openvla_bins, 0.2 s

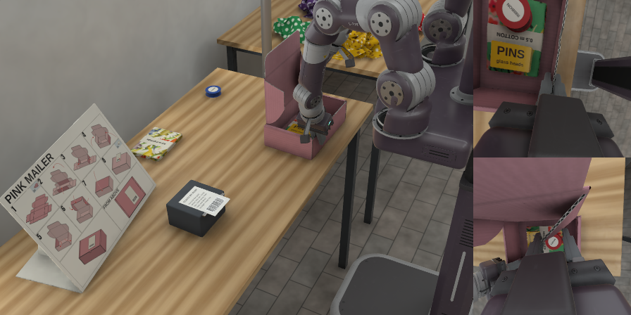R 227 -252 1851, -43 69 58, 42 -42 81, 40. L 255 -58 1772, 26 51 82, 84 30 -46, 7. Base. Camera 1076, -5 -80 -60

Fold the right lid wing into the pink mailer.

114 128 129 131 123 120 108 128 128 128 128 128 128 1 128 128 128
